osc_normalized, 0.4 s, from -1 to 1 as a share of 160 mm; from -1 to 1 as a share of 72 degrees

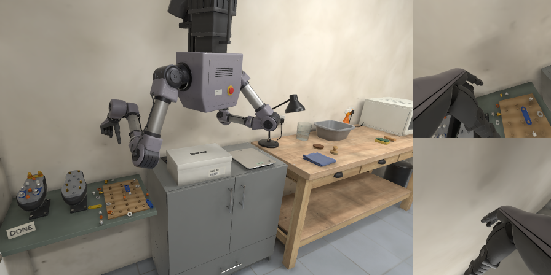R 237 -423 567, 2 -73 68, 82 40 41, 96, tips 15 -12 123, 26 105 124, 5 106 125, -16 106 122, -40 102 103. L 389 325 351, 0 0 -100, -100 0 0, 72, tips 15 12 123, 26 -105 125, 5 -44 74, -11 -40 67, -27 -38 60. Base. Camera -784 869 813, 63 -69 -34, -73 -68 3

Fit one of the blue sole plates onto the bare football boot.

[0.000, 0.000, 0.000, 0.000, 0.000, 0.000, -1.00, 0.000, 0.000, 0.000, 0.000, 0.000, 0.000, 0.000, 0.000, 0.000, 0.000, 0.000, 0.000, 0.000, 0.000, 0.000, 0.025, -0.068, -0.125, 0.001, 0.000, -0.041, -0.32, 0.000, -0.040, 0.006, -0.007, 0.037, 0.007, 0.000, 0.000, 0.000, 0.000, 0.000, 0.000, 0.000, 0.000, 0.000, 0.000, 0.000, 0.000]
